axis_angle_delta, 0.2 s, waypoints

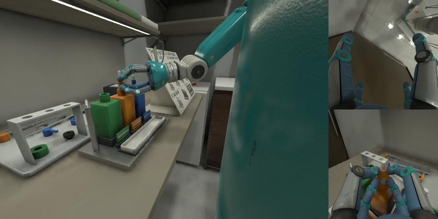R 416 -347 162, 71 69 -16, 43 -60 -68, 17, tips 0 -15 122, 16 0 122, 0 15 123, -16 0 122. L 358 397 278, 0 0 -100, 0 -100 0, 126, tips 0 73 123, 73 0 123, 0 -73 123, -73 0 123. Base. Head -60 20. Camera 123 -80 221, 47 -81 -35, -86 -51 0

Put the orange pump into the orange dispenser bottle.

right position: 0.0 0.0 0.0; gripper: 0.3; thumb: 0.0 0.1 0.0; index: -0.1 0.0 0.0; middle: 0.0 -0.1 0.0; ring: 0.1 0.0 0.0
left position: 0.0 0.0 0.0
base: 0.0 0.0 0.0
